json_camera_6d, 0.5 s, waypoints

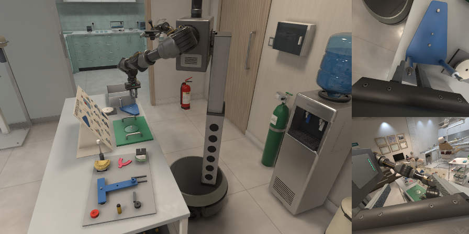R -204 -603 1576, -20 54 -82, -98 -8 18, 110. L -330 -159 1659, 0 88 48, -88 23 -42, 28. Base. Camera 749, 0 -88 -48
{"right": {"position": [-0.204, -0.603, 1.576], "rotation": [-0.034, -0.840, -0.542, -0.980, -0.080, 0.185], "gripper": 0.110}, "left": {"position": [-0.330, -0.159, 1.659], "rotation": [0.478, 0.423, -0.770, -0.878, 0.227, -0.421], "gripper": 0.028}, "base": [0.000, 0.000, 0.000]}

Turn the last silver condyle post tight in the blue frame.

{"right": {"position": [-0.204, -0.603, 1.576], "rotation": [-0.033, -0.840, -0.542, -0.980, -0.080, 0.185], "gripper": 0.110}, "left": {"position": [-0.330, -0.159, 1.660], "rotation": [0.491, 0.419, -0.764, -0.871, 0.233, -0.432], "gripper": 0.000}, "base": [0.000, 0.000, 0.000]}
